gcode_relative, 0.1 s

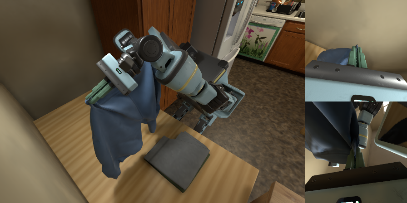R 439 24 1346, 13 99 3, -96 12 24, 3. L 719 150 1363, 88 -9 -47, 20 -82 53, 3. Base. Camera 769 502 1644, -43 -58 -69, -80 61 -2

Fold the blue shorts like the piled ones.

T1 G91 G1 X0.0 Y0.0 Z0.0 A0.0 B0.0 C0.0 S0.4
T2 G91 G1 X0.0 Y0.0 Z0.0 A0.0 B0.0 C0.0 S0.0
M100 (base) -4.8 16.0 -1.2
